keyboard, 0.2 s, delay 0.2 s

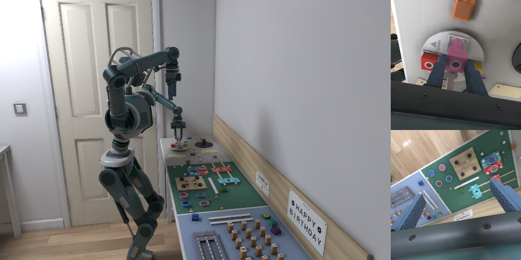R -116 238 1458, 0 100 0, 8 0 100, 110. L -129 670 2129, 3 98 -17, 98 0 18, 31. Base. Camera 1551, 0 27 96, 100 0 0

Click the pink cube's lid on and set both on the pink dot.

L> f6 x31
